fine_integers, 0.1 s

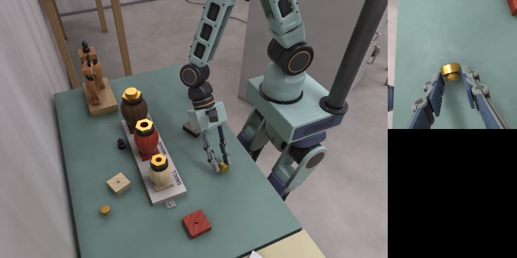R 325 138 943, -8 52 -85, 99 15 0, 30. Base. Camera 633 652 1673, -28 -65 -70, -92 40 0
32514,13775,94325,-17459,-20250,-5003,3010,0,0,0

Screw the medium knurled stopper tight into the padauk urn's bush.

32513,13775,93325,-17502,-20273,-4895,4531,-2,-3,0
